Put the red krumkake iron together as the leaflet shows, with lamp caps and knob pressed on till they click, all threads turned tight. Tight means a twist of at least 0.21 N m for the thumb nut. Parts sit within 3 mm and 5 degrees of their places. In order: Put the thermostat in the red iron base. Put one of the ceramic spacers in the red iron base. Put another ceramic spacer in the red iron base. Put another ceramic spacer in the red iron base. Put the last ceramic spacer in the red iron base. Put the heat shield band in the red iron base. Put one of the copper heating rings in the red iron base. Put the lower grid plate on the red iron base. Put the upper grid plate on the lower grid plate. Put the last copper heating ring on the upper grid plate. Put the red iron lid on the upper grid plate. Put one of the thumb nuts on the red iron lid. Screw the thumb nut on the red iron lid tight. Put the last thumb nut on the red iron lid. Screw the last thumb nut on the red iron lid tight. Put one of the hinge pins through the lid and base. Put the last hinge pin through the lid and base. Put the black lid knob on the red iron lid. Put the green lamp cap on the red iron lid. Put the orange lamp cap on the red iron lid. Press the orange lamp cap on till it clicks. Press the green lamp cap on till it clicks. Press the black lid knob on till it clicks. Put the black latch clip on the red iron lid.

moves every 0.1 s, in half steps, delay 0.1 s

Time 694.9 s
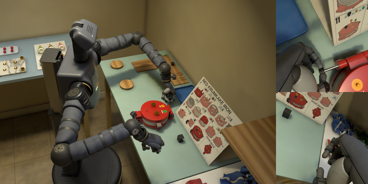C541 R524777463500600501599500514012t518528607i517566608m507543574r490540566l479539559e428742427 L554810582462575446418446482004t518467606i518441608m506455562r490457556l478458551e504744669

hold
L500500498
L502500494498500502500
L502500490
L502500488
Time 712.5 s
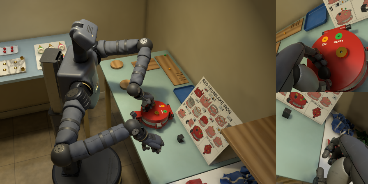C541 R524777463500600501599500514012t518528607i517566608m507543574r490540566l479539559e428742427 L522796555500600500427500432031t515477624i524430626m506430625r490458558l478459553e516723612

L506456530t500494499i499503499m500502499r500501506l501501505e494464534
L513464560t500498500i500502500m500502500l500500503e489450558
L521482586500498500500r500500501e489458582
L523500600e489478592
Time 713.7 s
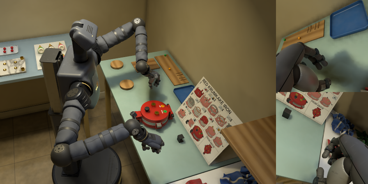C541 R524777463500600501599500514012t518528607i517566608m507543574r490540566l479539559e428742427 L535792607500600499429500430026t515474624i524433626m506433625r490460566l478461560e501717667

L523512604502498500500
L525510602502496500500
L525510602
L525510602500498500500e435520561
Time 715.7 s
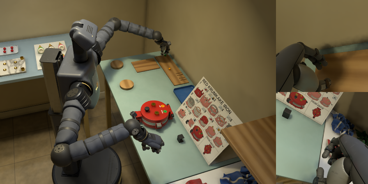C541 R524777463500600501599500514012t518528607i517566608m507543574r490540566l479539559e428742427 L561804719499600499435499424026t515474624i524433626m506433625r490460566l478461560e467736699

L517506566e528498486
L511504546
L506502524
hold
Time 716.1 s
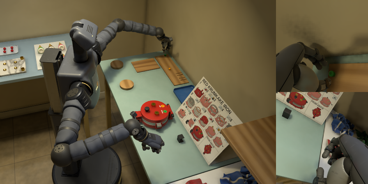C541 R524777463500600501599500514012t518528607i517566608m507543574r490540566l479539559e428742427 L564805732499600500435499424026t515474624i524433626m506433625r490460566l478461560e472737696

hold
hold
L500514500
L500530500
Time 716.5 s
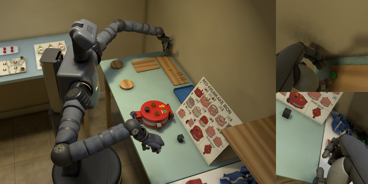C541 R524777463500600501599500514012t518528607i517566608m507543574r490540566l479539559e428742427 L564805732499600500436500424026t515474624i524433626m506433625r490460566l478461560e472737696

R500500500 L502540500
L502540500
L500536498
L498526500
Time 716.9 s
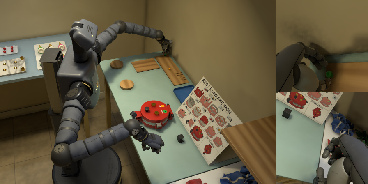C541 R524777463500600501599500514012t518528607i517566608m507543574r490540566l479539559e428742427 L565814732499600500435499424026t515474624i524433626m506433625r490460566l478461560e475740695

L500514500
L500504500
hold
Lt500496500i500505500m500504500
Lt500495500m500505500
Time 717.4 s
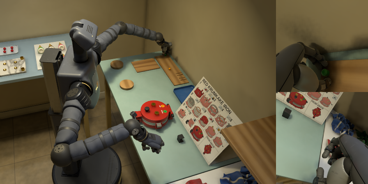C541 R524777463500600501599500514012t518528607i517566608m507543574r490540566l479539559e428742427 L565816732499600500436500424026t515474624i524433626m506433625r490460566l478461560e475741695

Lt500495500i500506500m500505500
Lt500495500i500506500m500505500
Lt500496500i500506500m500505500
Lt500496500i500506500m500505500
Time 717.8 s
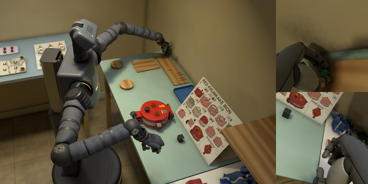C541 R524777463500600501599500514012t518528607i517566608m507543574r490540566l479539559e428742427 L565816732499600500436500424013t515468624i524440626m506439625r490460566l478461560e475741695

Li499503500m500505500
Lt500500499i499501500m500503500
Lt501493498i499504498m500502498
Lt501487496i499507497m500504497r500500497l501500497
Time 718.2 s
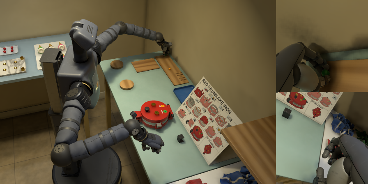C541 R524777463500600501599500514012t518528607i517566608m507543574r490540566l479539559e428742427 L565816732499600500436500424010t515468625i524442626m506443626r490460566l478461560e475741695

Li499506498
Lr500500497
Lr500500497l501500498
Li499506498r500500497l501500498
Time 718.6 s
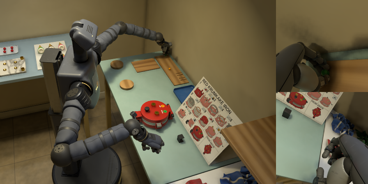C541 R524777463500600501599500514012t518528607i517566608m507543574r490540566l479539559e428742427 L565816732499600500436500424008t515466624i524443626m507442625r490460563l479461557e475741695

Ll500500498
L500496500i498507498m499505498r500500497l500500498
L500478496t501488497l500500498
L498460486t502488496r500499497l500499498
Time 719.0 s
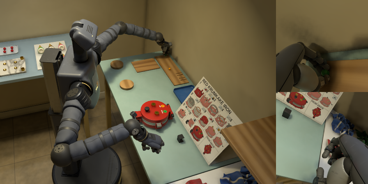C541 R524777463500600501599500514012t518528607i517566608m507543574r490540566l479539559e428742427 L565816732499600500436499424008t515466624i524443626m506442625r491460559l479461554e474740695

L495464452t502487496i499507497l500499498
L493476416
L491484396i499508497m500506498r499499499l500499499
L491486390t502486495i498508497m500506497l500499499
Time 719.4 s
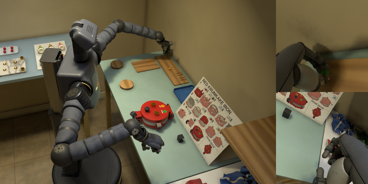C541 R524777463500600501599500514012t518528607i517566608m507543574r490540566l479539559e428742427 L564809722500600500436500424007t515465624i524444626m506442625r491459557l479460552e470738697

L491488390r499499499
L491488390500500500500r500498499l500499499
L491488390
L491488390e522484488
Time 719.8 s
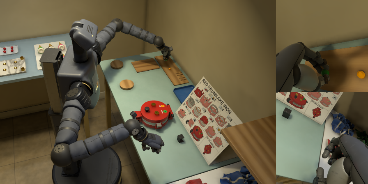C541 R524777463500600501599500514012t518528607i517566608m507543574r490540566l479539559e428742427 L562806696500600501436501423007t515465624i524444626m506443625r490458556l478458551e470737697

L491488390
L491488390
L491488390
L491488390
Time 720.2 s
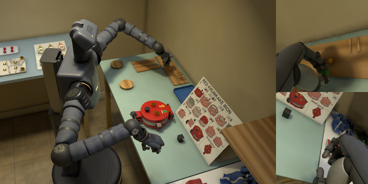C541 R524777463500600501599500514012t518528607i517566608m507543574r490540566l479539559e428742427 L560803672500600501436501423007t515465624i524444626m506443625r490457556l478458551e478734693

L491488390e552486465
L491490390e557480457
L491488390e559482451
L491488390e557488449
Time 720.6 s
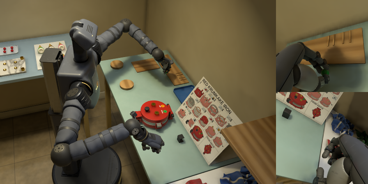C541 R524777463500600501599500514012t518528607i517566608m507543574r490540566l479539559e428742427 L558801651500600500436500423007t515465624i524444626m506443625r490457556l478458551e486731687

L491486390e559490441
L491488390e557490437
L491488390e557480425
L491488390500498500500e553480421
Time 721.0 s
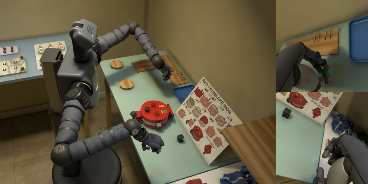C541 R524777463500600501599500514012t518528607i517566608m507543574r490540566l479539559e428742427 L556798624500600500436500423007t515465624i524444626m506443625r490457556l478458551e502728670

L491486390e549486417
L491488390e545494413
L491488390e539496413
L491488392e533498410
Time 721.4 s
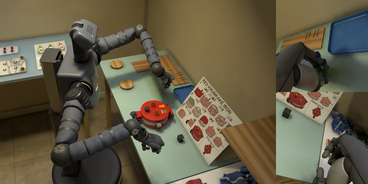C541 R524777463500600501599500514012t518528607i517566608m507543574r490540566l479539559e428742427 L554796604500600501436501423007t515465624i524444626m506443625r490457556l478458551e510726656

L491488390e527498406
L491488390e521498404
L491486390t501486496m500506498
L491486392
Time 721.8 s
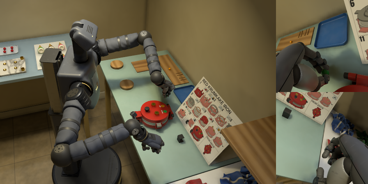C541 R524777463500600501599500514012t518528607i517566608m507543574r490540566l479539559e428742427 L552793580500600501436500423007t515465624i524444626m506443625r490457556l478458551e516725635

L491492398
L491498410
L495514444
L498526478e498508476
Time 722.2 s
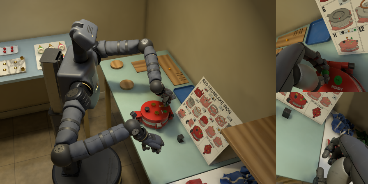C541 R524777463500600501599500514012t518528607i517566608m507543574r490540566l479539559e428742427 L550792558500600501436500423007t515465624i524444626m506442625r490457556l478458551e517728615

L500522498e500506496
hold
L500502502
hold
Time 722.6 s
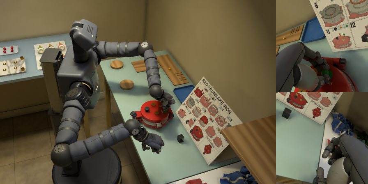C541 R524777463500600501599500514012t518528607i517566608m507543574r490540566l479539559e428742427 L550795555500600500436500423007t515465624i524444626m506442625r490457556l478458551e517729612

hold
L500504500
L498508500
L498510500
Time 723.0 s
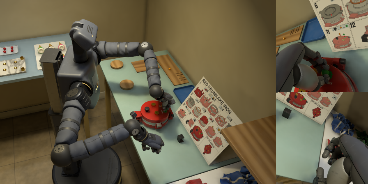C541 R524777463500600501599500514012t518528607i517566608m507543574r490540566l479539559e428742427 L550796555500600500436500423007t515465624i524444626m506442625r490457556l478458551e517730612

L498508500e502514502
L500508500
L500510500
L500508500
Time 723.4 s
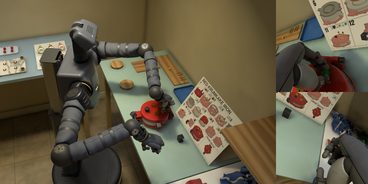C541 R524777463500600501599500514012t518528607i517566608m507543574r490540566l479539559e428742427 L550798555500600500436500423007t515465624i524444626m506442625r490457556l478458551e517732612

hold
hold
Lt501491497i499505498m500504498
Lt500498500i500501500m500501500
Lt500501500i500499500m500499500
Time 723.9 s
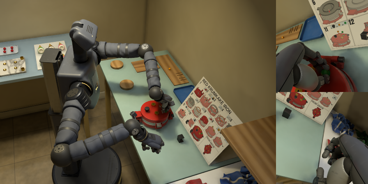C541 R524777463500600501599500514012t518528607i517566608m507543574r490540566l479539559e428742427 L550799555500600500436500423007t514465624i524444626m506442625r490457556l478458551e517732611

Lt500502500i500498500m500498500
Lt500503500i500496500m500496500
Lt500504500m500496500
Lt500503500i500497500
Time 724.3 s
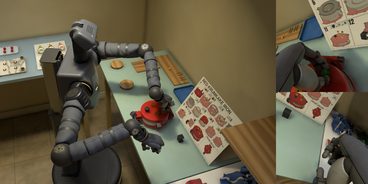C541 R524777463500600501599500514012t518528607i517566608m507543574r490540566l479539559e428742427 L550799555500600500436500423012t514467625i525441626m506440626r490457556l478458551e517732611

Lt501501500i499497500r500501502l500501501
Lr500503503l501503503
Lt501499500r500502506l501502505
L500494502r500501504l500501503
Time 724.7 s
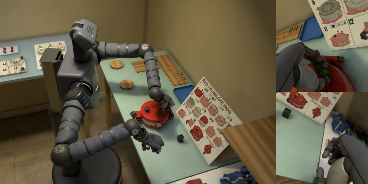C541 R524777463500600501599500514012t518528607i517566608m507543574r490540566l479539559e428742427 L550799555500600500436500423018t515470625i524437626m506437626r490458557l478459552e517733611

L500474502r500500503l500500502
L500458510t500504500i500496500m500496500r500500502l500500503
L504458536r500500502
L509470564r500500502
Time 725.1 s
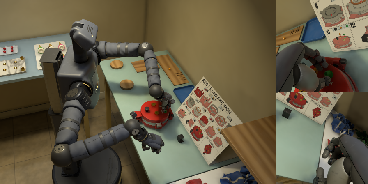C541 R524777463500600501599500514012t518528607i517566608m507543574r490540566l479539559e428742427 L550794555500600500436500423019t515470625i524436626m506436626r490460562l478460556e517730613

L513490588r500500502l500500502
L515506600r500500502e495490592
L517512604r500500502l501500501
L515512602l501500501
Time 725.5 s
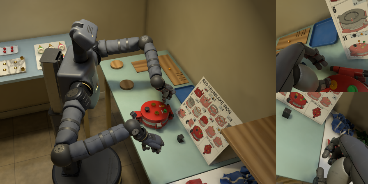C541 R524777463500600501599500514012t518528607i517566608m507543574r490540566l479539559e428742427 L552791572500600500436500423025t515473625i524433626m506433626r490460565l478461559e517727629

L513514602500500500500
L515514602e475500588
L517514602e471498582
L515512602e467502578
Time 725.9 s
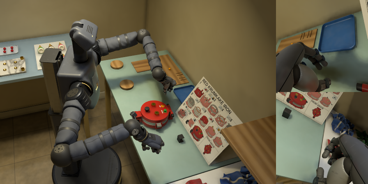C541 R524777463500600501599500514012t518528607i517566608m507543574r490540566l479539559e428742427 L556794595500600500436500423025t515473625i524433626m506433626r490460566l479461560e513727649

L515512602e463504576
L515512600
L515512602
L515512602
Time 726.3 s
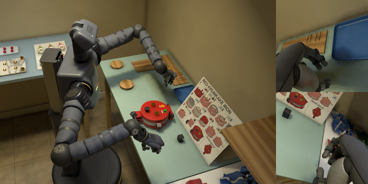C541 R524777463500600501599500514012t518528607i517566608m507543574r490540566l479539559e428742427 L559797616500600500436500423025t515473625i524433626m506433626r490460566l479461560e505728666

L515512602e453506559
L515514602e453504553
L517512600e453506549
L515512600
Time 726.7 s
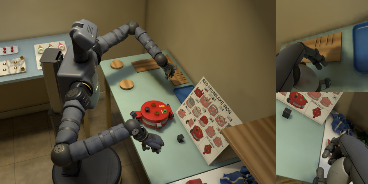C541 R524777463500600501599500514012t518528607i517566608m507543574r490540566l479539559e428742427 L563800641500600500436500423025t515473625i524433626m506433626r490460566l479461560e493731681

L515512602
L515514602
L515514602e466508528
L515512600
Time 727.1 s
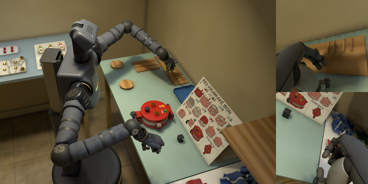C541 R524777463500600501599500514012t518528607i517566608m507543574r490540566l479539559e428742427 L566803663500600500436500423025t515473625i524433626m506433626r490460566l479461560e484733689

L513510592
L511510580
L509506558
L505504538
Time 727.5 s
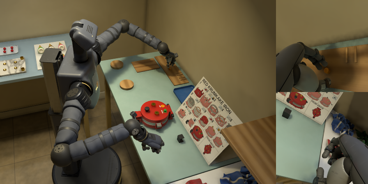C541 R524777463500600501599500514012t518528607i517566608m507543574r490540566l479539559e428742427 L569805680500600500436500423025t515473625i524433626m506433626r490460566l479461560e480735692

L504500516
L500500504
L500500500
hold
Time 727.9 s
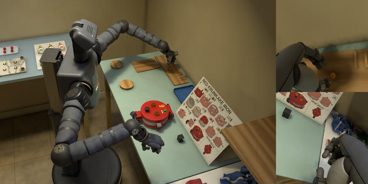C541 R524777463500600501599500514012t518528607i517566608m507543574r490540566l479539559e428742427 L569805685500600500436500423025t515473625i524433626m506433626r490460566l479461560e479736692

L500504500
L500516500
L500530500
L498538500e506506496
L498540500e506506496
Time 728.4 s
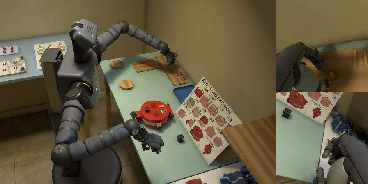C541 R524777463500600501599500514012t518528607i517566608m507543574r490540566l479539559e428742427 L569809685500600500436500423025t515473625i524433626m506433626r490460566l479461560e480737692

L500532500e506506496
L500524500
L500512500
hold
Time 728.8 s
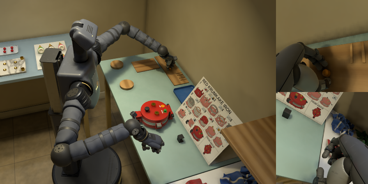C541 R524777463500600501599500514012t518528607i517566608m507543574r490540566l479539559e428742427 L569816685500600500436500423025t515473625i524433626m506433626r490460566l479461560e481738691

Lt500498500i500503500m500502500
Lt500494500i500507500m500506500
hold
Lt500495500i500507500m500506500
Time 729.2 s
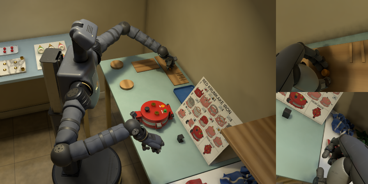C541 R524777463500600501599500514012t518528607i517566608m507543574r490540566l479539559e428742427 L569816685500600500436500423019t515470625i524437626m506436626r490460566l479461560e481739691

Lt500495500i500507500m500506500
Lt500495500i500507500m500506500
Lt500500499i500502499m500506499
Lt501496499i499504499m500502499
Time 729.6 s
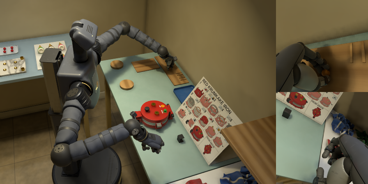C541 R524777463500600501599500514012t518528607i517566608m507543574r490540566l479539559e428742427 L569816686500600500436500423009t514468625i524443627m506443626r490460566l479461560e481738691

Lt501490497i499506498m500503498r500500499l500500499
Lt502485496i499507498m500503498r500500497l500500497
Lm500504498
Lm500505498r500500497
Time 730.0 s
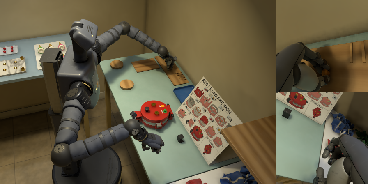C541 R524777463500600501599500514012t518528607i517566608m507543574r490540566l479539559e428742427 L569816686500600500436500423007t514466624i525444626m506443626r490460563l479460557e481739691

Lt502488497i498507498r500500497l501499498
Ll501499498
Li498507497r500500497l501499498
L500500500r500500497l500500498
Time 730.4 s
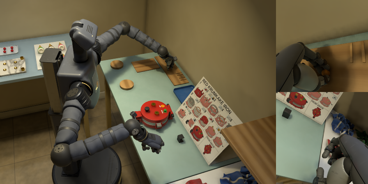C541 R524777463500600501599500514012t518528607i517566608m507543574r490540566l479539559e428742427 L569816685500600500436500423007t514466625i525444626m507443626r490460561l479460555e481739691

L500486496
L498464492r500499497l500500498
L492458464
L485470428500502500500
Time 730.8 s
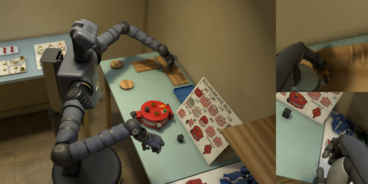C541 R525777463500600501599500514012t518528607i517566608m507543574r490540566l479539559e428742427 L569812684501600500436500423007t514466625i525444626m507443626r490459558l479460553e481738692

L481480402r499499499l500499499e522486484
L481484394e526484480
L479486392t503486495i498508497m499506497r499499499l500499499e536488472
L479488392r500499499e538488469
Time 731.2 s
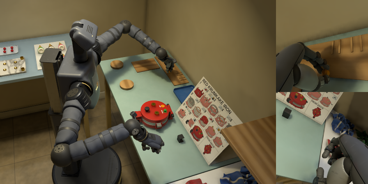C541 R524777463500600501599500514012t518528607i517566608m507543574r490540566l479539559e428742427 L565807663501600500436501423007t514466625i525444626m506443626r490458556l478459552e484735689

L479486392
L477486394i497509497
L479484392i497510497r500499500
L479486392e551486445
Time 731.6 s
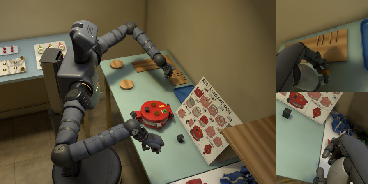C541 R524777463500600501599500514012t518528607i517566608m507543574r490540566l479539559e428743427 L560804640501600500436501423007t515465624i524443626m506444625r490457556l478458551e493733682

L479486394
L479486394
L479488392
L479486392e545492423
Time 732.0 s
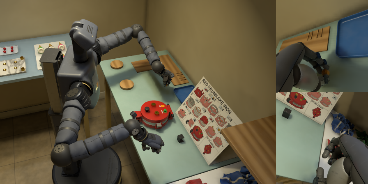C541 R524777463500600501599500514012t518528607i517566608m507543574r490540566l479539559e428742427 L555801614501600500436501423007t515465624i524443626m506444625r490457556l478458551e506731665

L479486394e541490419
L479486394e537494414
L479486394e533500410
L479486394e527500410
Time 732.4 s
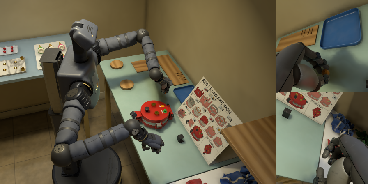C541 R524777463500600501599500514012t518528607i517566608m507543574r490540566l479539559e428742427 L551798594501600500436501423007t515465624i524443626m506444625r490457556l478458551e512730651

L479486398e519488410
L481488404t502486496i498511496e511474408
L485488424e505478426
L489492446498500500500e503492450
